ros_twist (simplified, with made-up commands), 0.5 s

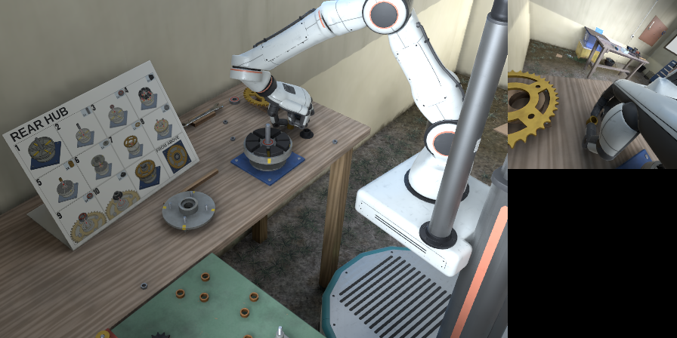R 512 126 8, 10 -10 -99, -50 -86 4, 5, tips 24 47 154, 25 84 156, 9 62 98, -14 57 87, -30 57 79. Base. Camera -482 1052 957, 61 -47 -64, -62 -78 -1

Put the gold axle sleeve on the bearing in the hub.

twist: {linear: {x: 0.001, y: 0.003, z: 0.028}, angular: {x: 0.00, y: 0.00, z: 0.07}}
gripper: {position: 0.000}
thumb: {thumb_x: 0.000, thumb_y: 0.000, thumb_z: 0.000}
index: {index_x: 0.000, index_y: 0.000, index_z: 0.000}
middle: {middle_x: 0.000, middle_y: 0.003, middle_z: -0.012}
ring: {ring_x: -0.001, ring_y: 0.003, ring_z: -0.010}
little: {little_x: -0.003, little_y: 0.004, little_z: -0.009}
cmd_vel: {linear: {x: 0.000, y: 0.000}, angular: {z: 0.000}}
